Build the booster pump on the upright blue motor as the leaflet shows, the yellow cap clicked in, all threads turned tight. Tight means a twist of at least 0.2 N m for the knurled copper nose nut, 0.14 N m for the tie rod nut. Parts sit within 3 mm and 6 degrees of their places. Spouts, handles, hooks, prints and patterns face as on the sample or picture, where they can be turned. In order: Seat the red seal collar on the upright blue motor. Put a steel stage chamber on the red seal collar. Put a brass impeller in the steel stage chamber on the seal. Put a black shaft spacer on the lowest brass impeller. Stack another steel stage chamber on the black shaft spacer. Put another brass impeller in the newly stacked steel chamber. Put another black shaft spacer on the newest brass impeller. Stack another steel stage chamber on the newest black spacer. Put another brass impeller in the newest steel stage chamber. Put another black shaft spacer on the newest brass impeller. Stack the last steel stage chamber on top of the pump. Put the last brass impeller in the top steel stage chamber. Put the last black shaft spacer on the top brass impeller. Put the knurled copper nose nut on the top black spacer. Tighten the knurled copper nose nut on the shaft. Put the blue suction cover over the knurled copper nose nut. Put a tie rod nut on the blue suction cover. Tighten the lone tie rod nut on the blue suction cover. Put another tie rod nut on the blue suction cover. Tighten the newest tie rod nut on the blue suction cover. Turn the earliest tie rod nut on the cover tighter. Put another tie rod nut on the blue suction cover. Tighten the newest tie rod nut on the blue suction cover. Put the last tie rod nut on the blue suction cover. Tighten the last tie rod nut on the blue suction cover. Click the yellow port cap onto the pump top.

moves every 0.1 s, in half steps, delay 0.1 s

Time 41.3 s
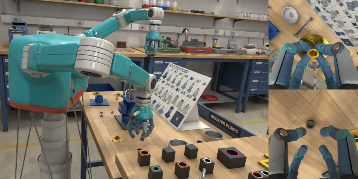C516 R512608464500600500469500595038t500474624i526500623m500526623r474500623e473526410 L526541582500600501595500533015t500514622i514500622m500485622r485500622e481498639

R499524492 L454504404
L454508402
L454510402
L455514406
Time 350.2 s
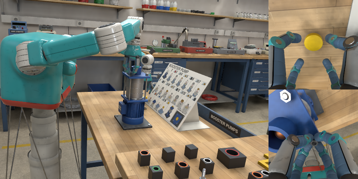C516 R500556523500600500420500439008t500491623i511500623m500513623r490500622e480516455 L526610635500600500587500451060t500537623i537500623m500464623r464500623e461540662

R499498498511578495500t500512493i480503487m502478486r517503489
R499498498516604496500i480503487m502478486r517503489e488492466
R498500496520610501500i480503487m502478486r517503489
R499498498517612504500i481503488m502478486r518503489
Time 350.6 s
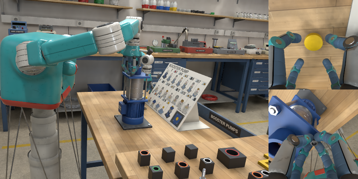C516 R500556523503600507402504483008t500492623i511500622m500513623r490500623e478515451 L526610635500600500587500451060t500537623i537500623m500464623r464500623e461540662

R499498498510612509500i481503488m501478486r518503489e490486487
R499498498507610512500i481503489m501478487r518503489
R499498498507610512500i481503489m501478487r518503489e491482495
R499498498507610512500i481504489m501478487r518504489
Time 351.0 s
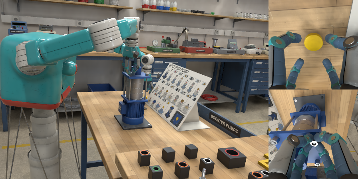C516 R500557522506599512428496569008t500492623i511500622m500513623r490500623e476511447 L526610635500600500587500451060t500537623i537500623m500464623r464500623e461540662

R499498498507610512500i481504489m501478486r518504489e491480499
R499498498508610514500i481504489m501478486r518504489
R499498498508610514500t500511494i481504489m501477486r518504489e491480499
R499498498506610515500i481504489m501477486r518504489
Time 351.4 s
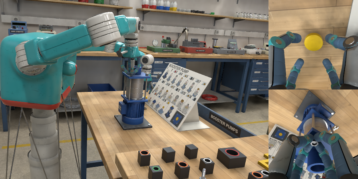C516 R499557522506599512491488599008t500492623i511500622m500513623r490500623e474508447 L526610635500600500587500451060t500537623i537500623m500464623r464500623e461541662

R497498499505610513500i481504488m501477485r517504489
R498498501507610512500i480504488m501477485r517504489e490478502
R500498500507610512500i480504488m501477486r517504490
R500496500506612515500t500510494i481504488m502477485r516504490
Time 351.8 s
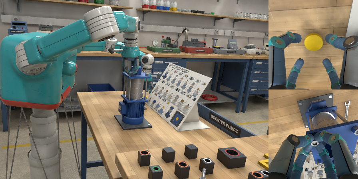C516 R499557522506599512567487573008t500492623i511500623m500513624r491500622e472504447 L526610635500600500587500451060t500537623i537500623m500464623r464500623e461540662

R500496500506612515500i480504488m502477485r516504490e490476506
R500498500507610512500i480504488m502477485r516504490
R500498500507610512500i480504488m502477485r516504490
R500498500507610512500i479504487m502477485r516504490e486474508
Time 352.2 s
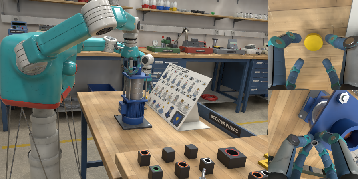C516 R498557523506599512600494499008t500492623i512500623m500513623r490500622e470499448 L526610635500600500587500451060t500537623i537500623m500464623r464500623e461540662

R500498500505610513500t500509495i481502488m502479487r514502491
R501496497506578508500t500505498i491502496m501490496r507502497
R503496497507532501500t500500499i501500500m500501500r500500501
R502494495504472494500t500499499i502500500m500502500r499500500
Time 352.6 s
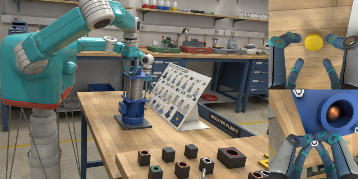C516 R499557523507599513574504432008t500491623i512500623m500513623r490500622e468494450 L526610635500600500587500451060t500537623i537500623m500464623r464500623e461540662

R502496495500418485500t500498499i503500499m500503500r498500499e506518482
R503496497496390480500t500497499i503500499m500504500r497500499
R499496498492382480500t500492499i507500499m500507500r492500499
R497498499490380480500t500492499i505500500m500504500r492500500e511524495
